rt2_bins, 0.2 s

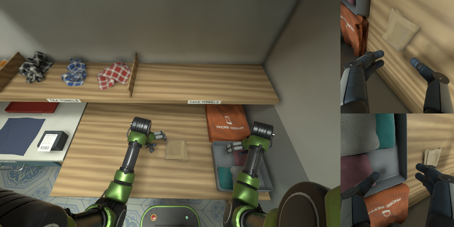R 427 -350 156, 1 44 -90, 1 90 44, 79, tips 0 -48 145, 12 47 146, -12 47 146. L 492 64 153, 25 -52 -82, -31 76 -57, 56, tips 0 37 145, 12 -36 146, -12 -36 146. Base. Head 0 54. Camera 106 -1 968, 58 0 -81, 0 -100 0

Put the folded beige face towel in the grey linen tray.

0 128 128 128 128 128 128 95 128 128 128 128 128 128 128 128 128 126 138 140 113 121 148 142 128 128 128 128 128 128 128 128 128 128 128 128 128 128
